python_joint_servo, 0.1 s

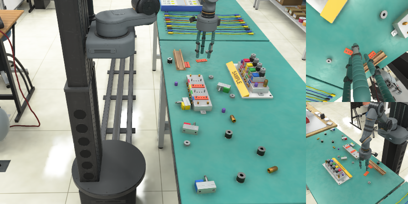R joints -21 6 34 123 -8 26 14, 507 135 57, 0 -1 -100, -8 -100 1, 50. Torso joints 807. Base. Camera 156 -1263 759, 6 81 -58, 100 -5 3
arm.servo_j([-0.372, 0.109, 0.590, 2.154, -0.144, 0.462, 0.250])
arm.gripper.move(0.050)
torso.move(0.807)
base.move(0.000, 0.000, 0.000)

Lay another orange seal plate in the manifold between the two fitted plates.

arm.servo_j([-0.360, 0.045, 0.642, 2.118, -0.118, 0.436, 0.056])
